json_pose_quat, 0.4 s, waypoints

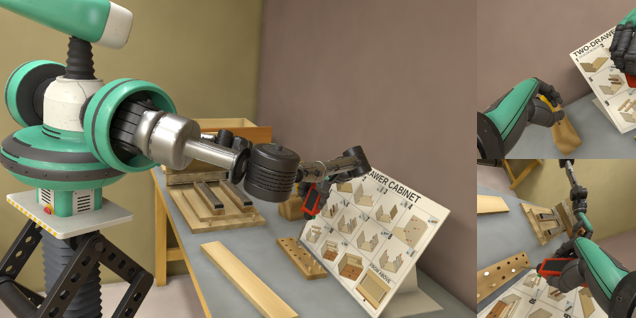R 515 -351 168, 32 21 -92, -1 97 22, 36, tips 14 19 124, 20 69 125, 4 70 125, -13 70 122, -29 65 109. L 614 -176 181, 40 -43 -81, -71 41 -57, 12, tips 16 -33 125, 24 -61 125, 7 -60 125, -10 -40 66, -21 -39 60. Base. Camera -508 -983 646, 71 64 -30, 68 -73 5
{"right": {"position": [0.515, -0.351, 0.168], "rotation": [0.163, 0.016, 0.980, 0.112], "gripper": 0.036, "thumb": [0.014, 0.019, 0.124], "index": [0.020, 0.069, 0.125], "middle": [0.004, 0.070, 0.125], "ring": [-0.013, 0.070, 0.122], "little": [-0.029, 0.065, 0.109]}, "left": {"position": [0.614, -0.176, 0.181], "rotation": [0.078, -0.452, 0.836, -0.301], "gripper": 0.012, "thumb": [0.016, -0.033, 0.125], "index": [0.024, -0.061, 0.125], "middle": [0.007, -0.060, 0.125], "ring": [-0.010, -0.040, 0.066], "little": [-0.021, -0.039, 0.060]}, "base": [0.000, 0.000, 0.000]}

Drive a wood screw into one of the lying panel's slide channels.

{"right": {"position": [0.515, -0.350, 0.164], "rotation": [0.162, 0.015, 0.980, 0.111], "gripper": 0.021, "thumb": [0.018, 0.064, 0.106], "index": [0.020, 0.044, 0.116], "middle": [0.004, 0.056, 0.120], "ring": [-0.013, 0.065, 0.120], "little": [-0.028, 0.065, 0.109]}, "left": {"gripper": 0.013, "thumb": [0.015, -0.033, 0.125], "index": [0.024, -0.060, 0.126], "ring": [-0.010, -0.040, 0.065]}}
